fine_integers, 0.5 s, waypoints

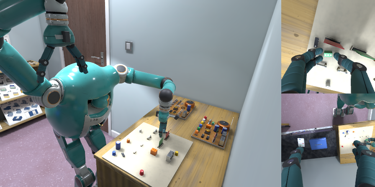R 330 -291 448, 0 0 -100, 0 100 0, 126, tips 0 -75 146, 12 74 147, -12 74 147. L 475 166 31, 0 0 -100, 36 -93 0, 27, tips 0 23 145, 12 -21 147, -12 -21 147. Base. Camera 850 -575 624, -54 74 -40, 79 61 5
33004,-29057,44804,17,31405,4,12610,0,-7488,14559,1152,7362,14674,-1151,7363,14674,47479,16645,3092,30845,5738,48,2719,0,2299,14544,1151,-2138,14710,-1152,-2120,14686,0,0,0

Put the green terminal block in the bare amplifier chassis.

32995,-29052,44806,16,31405,2,12610,0,-7487,14559,1151,7360,14675,-1152,7360,14675,47479,16646,2792,30849,5729,60,1599,0,1836,14443,1151,-1538,14619,-1151,-1620,14595,3,3,0
